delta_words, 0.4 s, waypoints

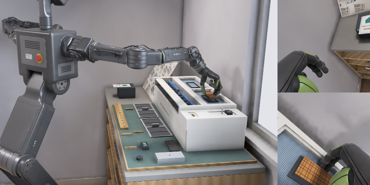R 353 447 1646, 2 99 -10, 99 0 15, 35, tips 15 21 124, 24 71 126, 7 72 125, -10 43 56, -22 41 51. L -426 390 2224, 0 100 1, -61 1 -79, 47, tips 15 -16 125, 24 -78 126, 6 -78 126, -10 -40 66, -21 -39 59. Base. Camera 639, 0 26 97, 100 -1 0

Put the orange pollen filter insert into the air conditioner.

R down 2 near 2 tipnear 1 cw 1 tipright 4 close 15t501513498i499492498m500494498r500500500l501499501 L right 0 close 1t500500500i500499500m500499500r501501499l500500500 B500500500
